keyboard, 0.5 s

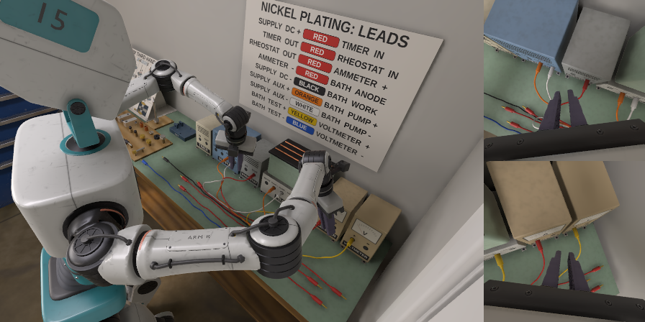R 312 670 531, 36 93 -5, 30 -16 -94, 17. L 27 670 798, 6 95 29, 97 2 -24, 17. Base. Camera 778, 5 63 78, 100 -7 0

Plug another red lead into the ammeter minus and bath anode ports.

R> d12 r1 s52 i3 e20 l2 L> a51 r1 w5 i2 q21
